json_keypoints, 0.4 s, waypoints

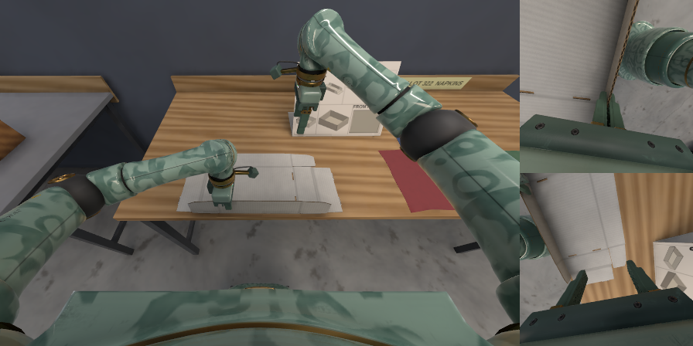R 574 -119 233, 0 2 -100, 100 -1 0, 71. L 381 102 51, -15 0 -99, -99 0 15, 2. Base. Head 0 54. Camera 137 0 571, 58 0 -81, 0 -100 0
{"right": {"points": [574.6, -121.2, 353.2, 528.9, -118.8, 233.2, 619.9, -119.8, 233.1]}, "left": {"points": [399.5, 101.6, 169.4, 370.4, 102.1, 52.5, 392.1, 102.0, 49.1]}, "base": [0.0, 0.0, 0.000], "head": [0.001, 0.948]}

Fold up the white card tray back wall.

{"right": {"points": [574.6, -121.2, 353.0, 529.0, -118.8, 233.1, 620.0, -119.9, 233.0]}, "left": {"points": [350.8, 100.8, 168.8, 356.0, 102.4, 48.5, 375.9, 102.2, 51.1]}}
